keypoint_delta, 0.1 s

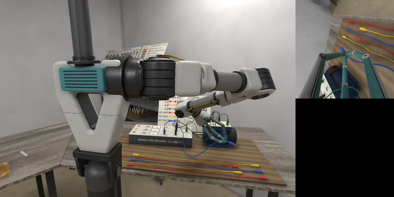R 403 427 875, 71 69 -13, -63 71 32, 0, tips 0 -3 200, 5 3 201, -5 3 201. Base. Camera 1461, -1 21 98, 100 3 0

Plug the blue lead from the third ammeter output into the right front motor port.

R510459519514485469457542528t500527487i466479480m534479479
